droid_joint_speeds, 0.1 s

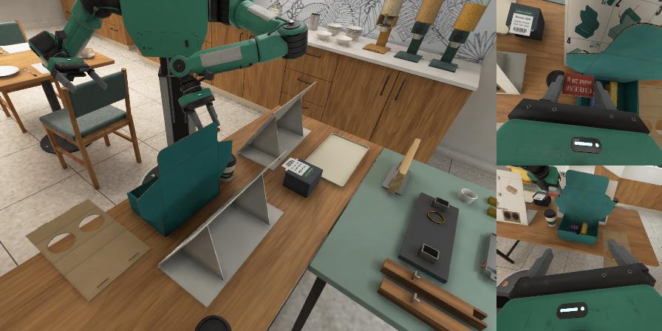R joints -21 40 20 143 -101 62 -43, 406 -250 1112, 56 69 -45, 83 -50 26, 110. L joints 87 28 -107 118 -130 101 136, 541 146 1036, 48 40 -78, 67 -74 3, 61. Torso joints 763. Base. Camera 1345 119 1529, -76 17 -63, 15 99 8

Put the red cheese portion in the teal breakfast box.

[0.00, 0.00, 0.00, 0.00, 0.00, 0.00, 0.00, 0.00, -0.33, -0.51, -0.10, -0.81, -0.22, -0.23, -0.10, 0.49, 0.000, 0.000, 0.000, 0.00]
